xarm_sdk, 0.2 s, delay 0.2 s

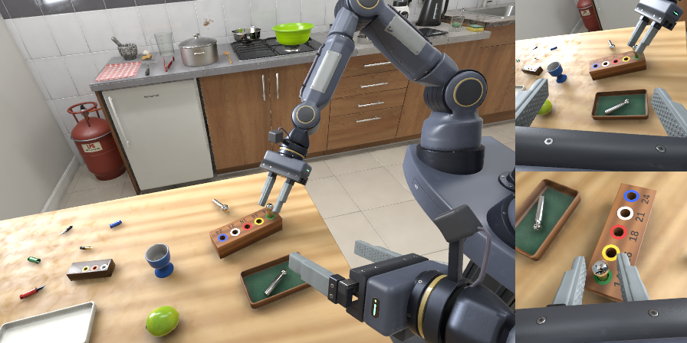R 580 -17 77, 49 54 -69, 73 -68 -1, 32. L 522 255 221, 48 -80 -36, -86 -35 -36, 110. Camera 621 494 542, -3 -81 -58, -99 9 -7
right.set_servo_cartesian([580.5, -16.9, 77.3, -179.5, -46.8, 46.9])
right.set_gripper_position(251)
left.set_servo_cartesian([522.1, 255.5, 220.6, -135.0, -59.3, -108.5])
left.set_gripper_position(850)

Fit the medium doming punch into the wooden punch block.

right.set_servo_cartesian([573.7, -24.4, 101.6, -179.6, -46.7, 46.9])
right.set_gripper_position(398)
left.set_servo_cartesian([521.9, 255.4, 220.9, -134.9, -59.2, -108.6])
